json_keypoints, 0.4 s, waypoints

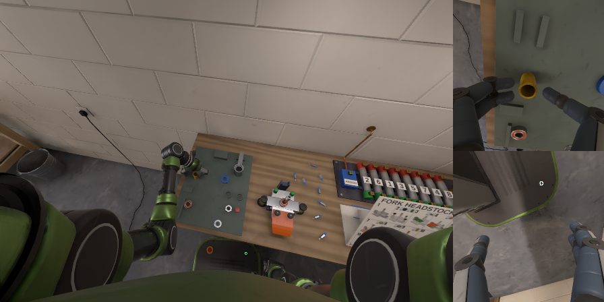R 32 -206 538, 8 -3 -100, 95 -29 9, 126, tips 0 -75 146, 12 74 147, -12 74 147. L 479 207 859, 0 0 -100, -3 -100 0, 40, tips 0 29 130, 12 -28 130, -12 -28 130. Base. Camera 101 6 1726, 53 4 -84, 8 -100 0
{"right": {"points": [21.8, -202.7, 657.3, -37.6, -184.6, 531.3, 101.5, -227.5, 544.2], "thumb": [0.0, -74.9, 145.6], "index": [11.5, 73.7, 146.7], "middle": [-11.5, 73.7, 146.7]}, "left": {"points": [479.5, 207.2, 979.1, 478.4, 176.7, 859.2, 480.3, 236.7, 859.0], "thumb": [0.0, 29.3, 129.5], "index": [11.5, -27.9, 130.4], "middle": [-11.5, -27.7, 130.5]}, "base": [0.0, 0.0, 0.000]}

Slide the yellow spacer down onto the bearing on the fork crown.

{"right": {"points": [21.7, -203.1, 657.2, -37.7, -184.8, 531.2, 101.4, -227.7, 544.2], "thumb": [0.0, -74.8, 145.6]}, "left": {"points": [479.2, 207.3, 969.6, 478.2, 176.6, 849.7, 480.1, 237.1, 849.5], "thumb": [0.0, 29.8, 129.5], "index": [11.5, -27.9, 130.2], "middle": [-11.5, -27.7, 130.2]}, "base": [0.0, -0.1, 0.000]}
